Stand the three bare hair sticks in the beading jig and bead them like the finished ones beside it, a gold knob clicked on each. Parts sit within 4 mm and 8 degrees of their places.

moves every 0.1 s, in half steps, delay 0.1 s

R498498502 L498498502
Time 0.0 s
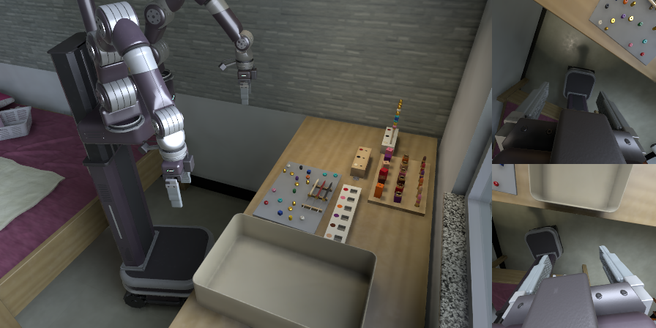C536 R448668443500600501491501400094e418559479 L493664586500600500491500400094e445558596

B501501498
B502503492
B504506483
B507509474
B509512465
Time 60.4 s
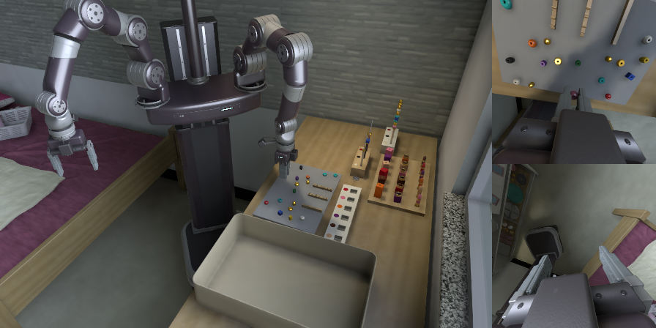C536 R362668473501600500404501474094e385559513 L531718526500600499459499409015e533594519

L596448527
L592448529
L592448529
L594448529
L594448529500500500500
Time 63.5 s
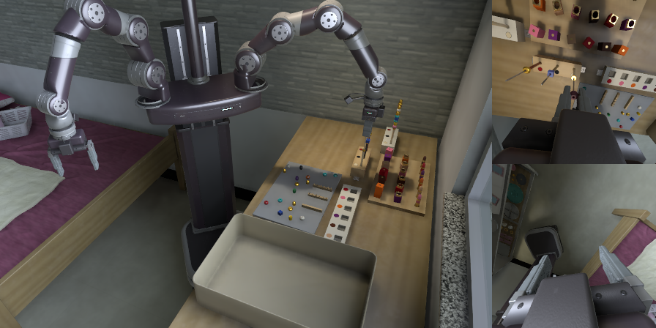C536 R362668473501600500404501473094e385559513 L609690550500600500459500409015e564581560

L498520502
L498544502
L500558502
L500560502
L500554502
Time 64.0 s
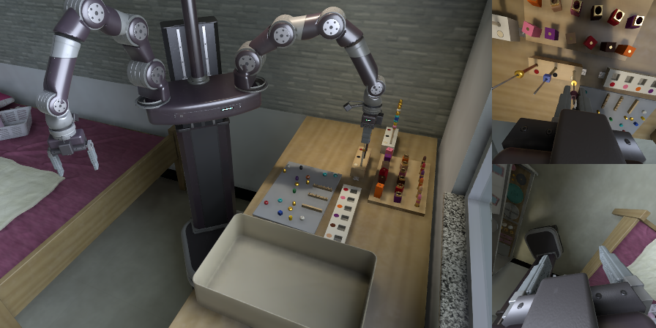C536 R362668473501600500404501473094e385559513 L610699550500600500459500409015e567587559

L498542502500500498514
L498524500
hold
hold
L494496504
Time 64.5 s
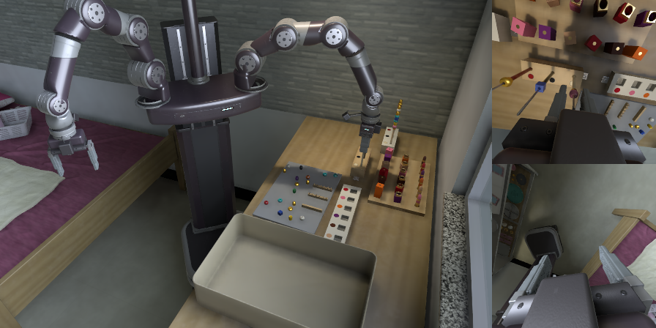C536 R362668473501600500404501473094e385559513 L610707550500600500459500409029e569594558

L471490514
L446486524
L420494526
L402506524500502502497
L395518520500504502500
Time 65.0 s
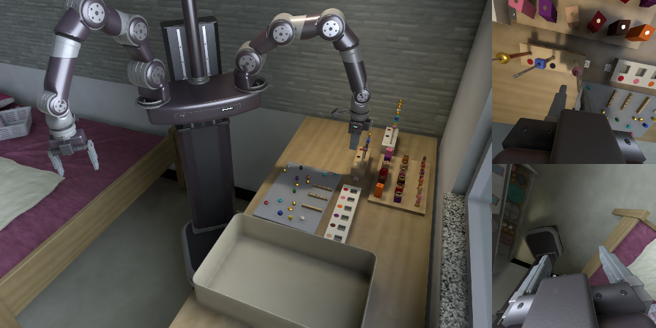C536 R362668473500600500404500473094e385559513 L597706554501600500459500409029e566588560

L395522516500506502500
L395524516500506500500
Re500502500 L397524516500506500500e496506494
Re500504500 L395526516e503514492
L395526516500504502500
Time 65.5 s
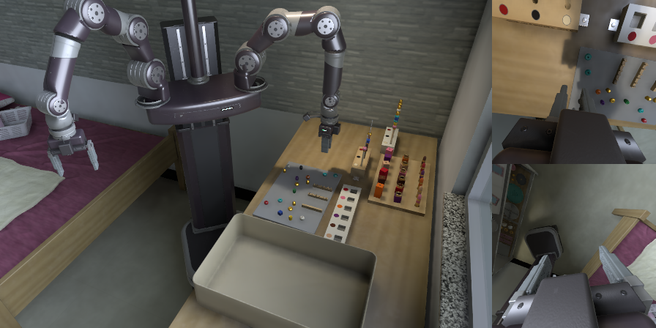C536 R362668473501600500404501473094e385559513 L570712558501600500455500411026e562586560

L397528516500504502500
L399530516500506500500
L403540515
L411548515
L431544511
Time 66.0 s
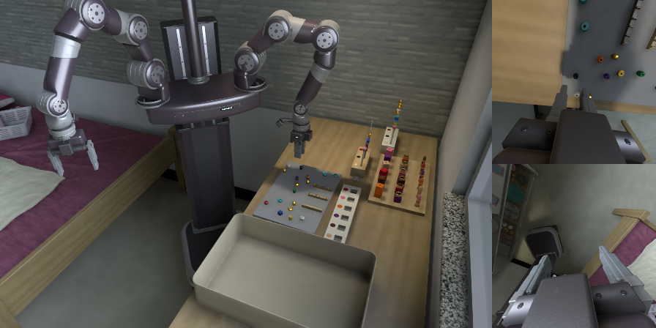C536 R362668473501600500404501473094e385559513 L544722561501600500452500412026e563596556

L450534508
L474520504
hold
hold
L500498502
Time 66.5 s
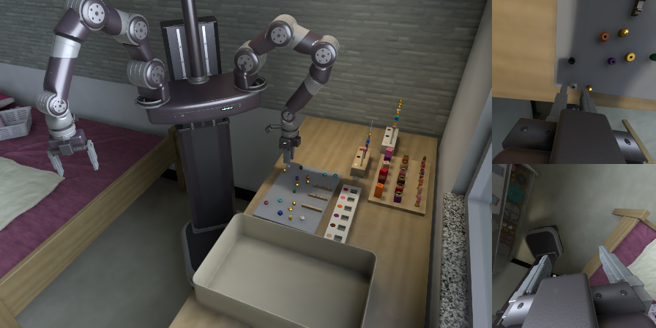C536 R362668473501600500404501473094e385559513 L536728562501600500452500412026e562608553

L500502502
L500516502
L500532502
L502538500
L502534500
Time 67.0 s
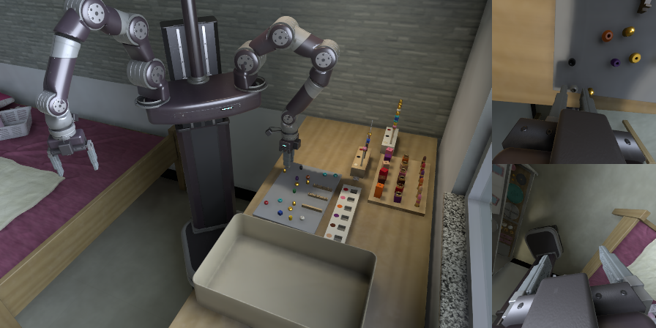C536 R362668473501600500404501473094e385559513 L536733562500600500452500412026e563611553

L500522500
L498512502
hold
hold
hold
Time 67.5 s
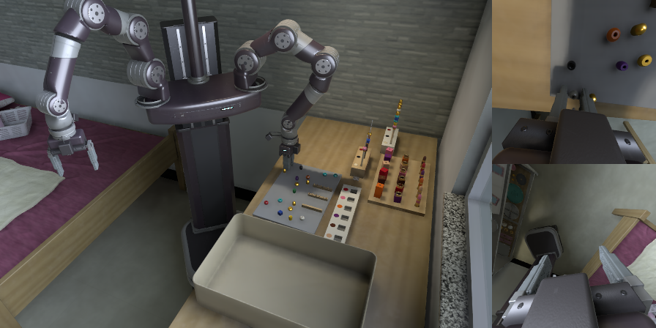C536 R362668473501600500404501473094e385559513 L536737562500600500452500412026e563617553

L502498500500500500474
hold
hold
hold
L500482502
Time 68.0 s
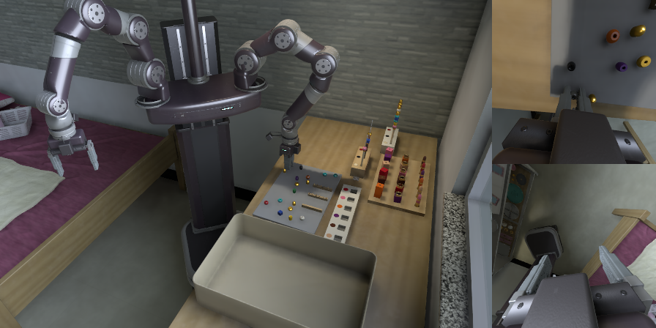C536 R362668473501600500404501473094e385559513 L536737562500600500452500412015e563617553

L504452504
L522428504
L549418508500498500500
L571422513
L586432518500496502500
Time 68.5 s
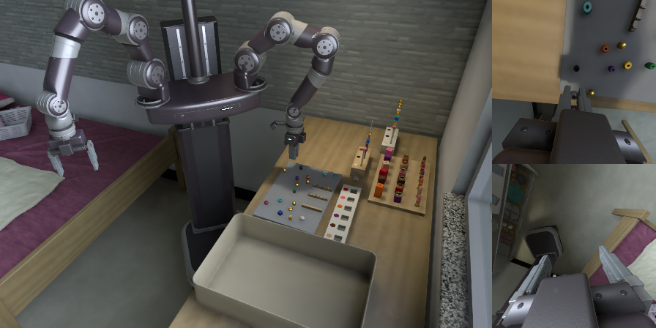C536 R362668473501600500404501473094e385559513 L543722563501600500452500412015e563602557

L596440519
L598442517500496500500
L598440517
L598440517500496500500
L598440517500496500500
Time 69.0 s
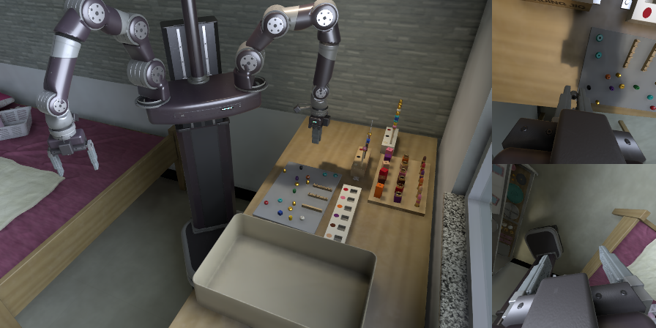C536 R362668473501600500404501473094e385559513 L567706568500600500455500411015e561581568

L595442515500496500500
L598440517
L598440519500496500500
L598442519
L598448517500496498500
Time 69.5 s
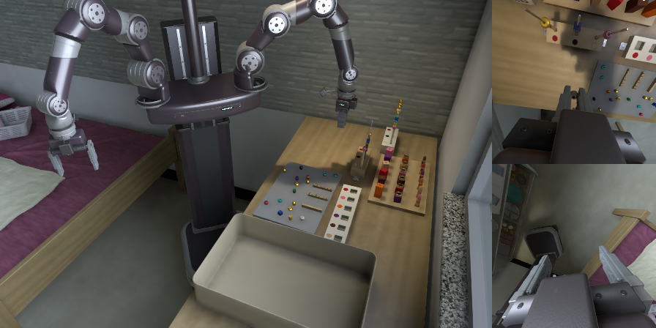C536 R362668473501600500404501473094e385559513 L592691572500600499458499409015e560573573

L602456518
L606470518
L598484517
L579496514
L551500510
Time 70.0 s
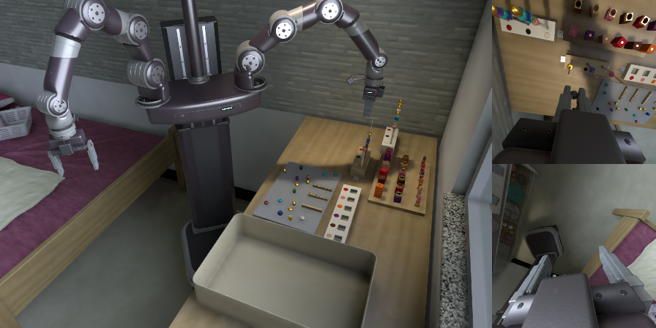C536 R362668473501600500404501473094e385559513 L618683577500600500459499409015e565578576

L520500504
hold
hold
hold
hold
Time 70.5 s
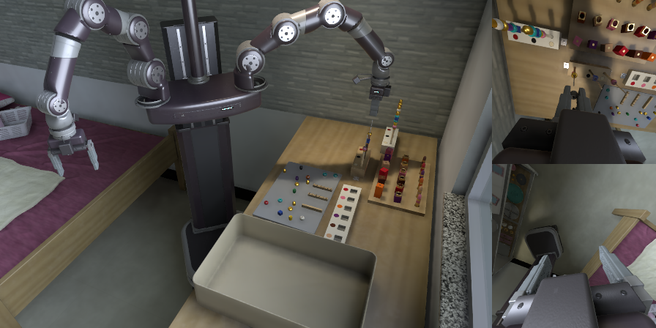C536 R362668473501600500404501473094e385559513 L622683578500600500459500409015e568582576

L502512500
L502524502
L502528502
L500520502
L498516500
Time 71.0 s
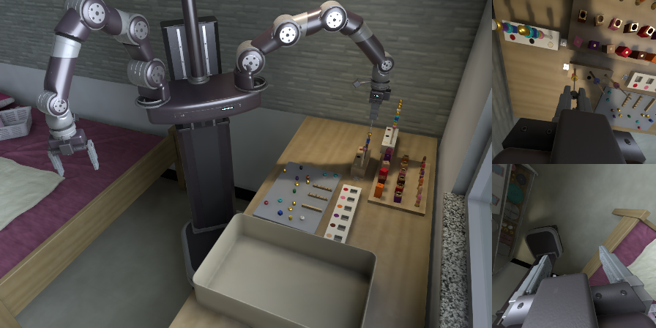C536 R362668473501600500404501473094e385559513 L623687578500600500459500409015e570585576

L496514500
hold
hold
hold
L498498500
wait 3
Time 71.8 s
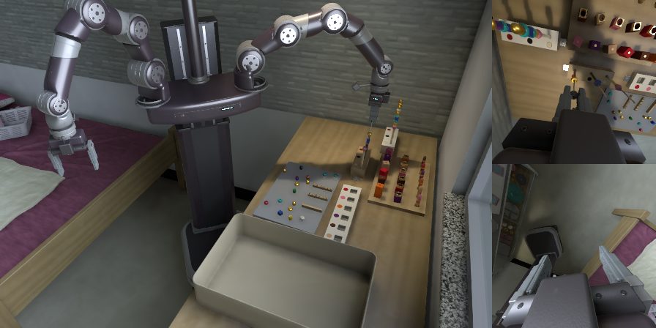C536 R362668473500600500404501473094e385559513 L623690578500600500459500409015e570587576

L498516500
L496536500
L496552498
L496554498
L496546500
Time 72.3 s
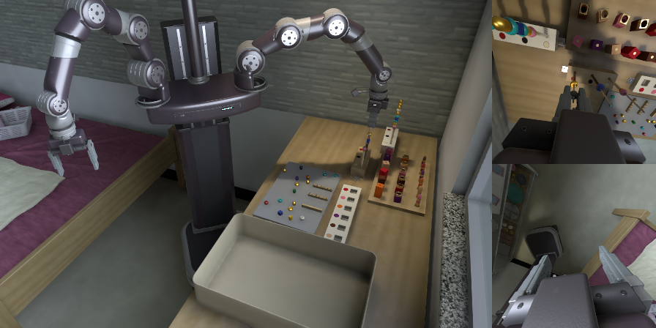C536 R362668473501600500404501473094e385559513 L622698578500600500459500409015e572592576

L496534500500500500514
L498518500
L498506500
hold
L494496502
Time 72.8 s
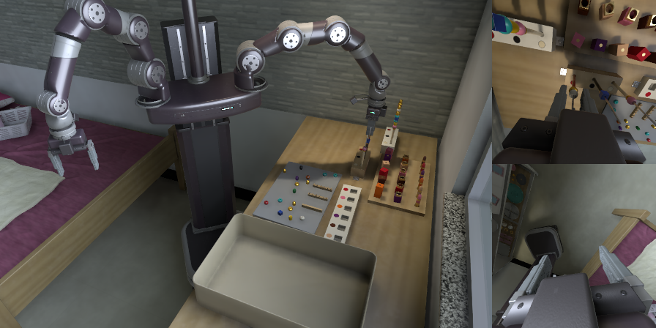C536 R362668473500600500404501473094e385559513 L622705578500600500459500409029e574598576

L473492512
L449488520
L429494509
L421506490
L427522461
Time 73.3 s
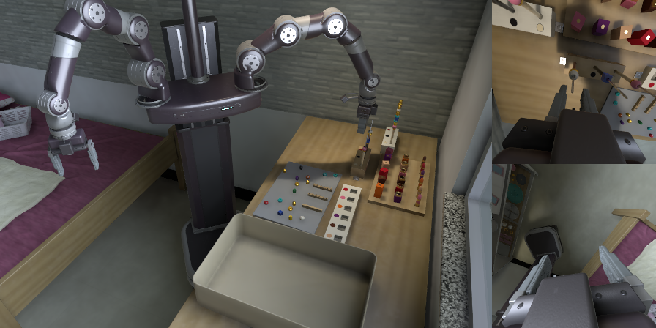C536 R362668473500600500404500473094e385559513 L611704579500600500459500409029e571592578

L437534437
L444540426
L446542426
L444544426
L444546426
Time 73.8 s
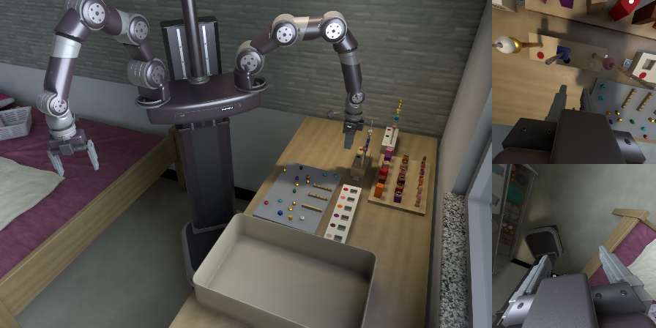C536 R362668473500600500404500473094e385559513 L596714563500600500459500409029e569592567

L448550430
L451554436
L462548449
L473534464
L487518481
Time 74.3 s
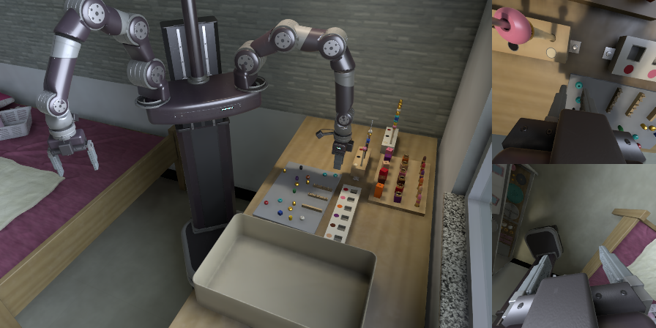C536 R362668472500600500404501473094e385559513 L585727546500600500459500409029e568601552

hold
hold
hold
L498498502
L498502502
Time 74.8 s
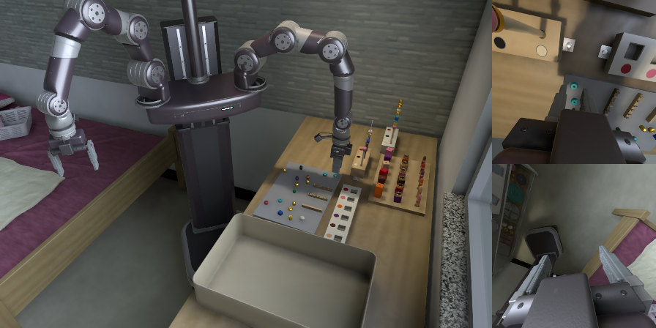C536 R362668473501600500404501473094e385559513 L584728545500600500459500409029e568603550

L498516500
L498530500
L498536500
L498532500
L498522500
